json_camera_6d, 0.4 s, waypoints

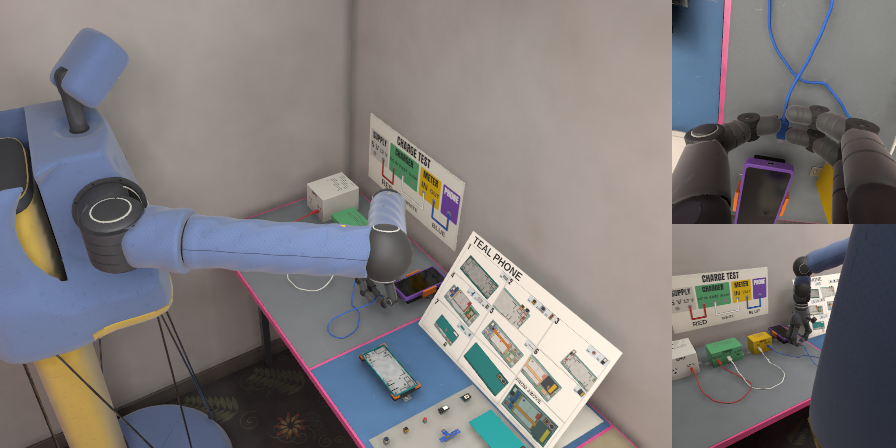R 121 229 1987, -5 78 62, -66 -49 57, 5, tips 0 -15 159, 15 11 160, -15 13 160. Camera 1447, 0 -79 -62
{"arm": {"position": [0.121, 0.229, 1.987], "rotation": [-0.751, 0.382, -0.539, -0.659, -0.489, 0.571], "gripper": 0.005, "thumb": [0.000, -0.015, 0.159], "index": [0.015, 0.011, 0.160], "middle": [-0.015, 0.013, 0.160]}}

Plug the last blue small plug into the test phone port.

{"arm": {"position": [0.149, 0.229, 2.005], "rotation": [-0.796, 0.353, -0.493, -0.605, -0.513, 0.609], "gripper": 0.000, "thumb": [0.000, -0.001, 0.150], "index": [0.015, 0.001, 0.154], "middle": [-0.015, 0.000, 0.154]}}
